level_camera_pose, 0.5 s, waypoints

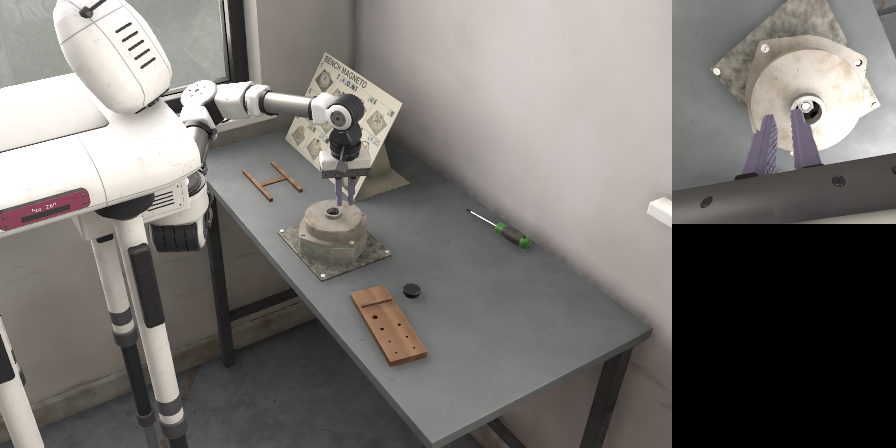R 17 927 1426, 0 100 0, -99 0 -12, 15. Base. Camera 1065, 0 57 82, 100 0 0
R504732606500600500401500488015 B500500500

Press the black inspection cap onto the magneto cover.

R535733569500600500400500506049
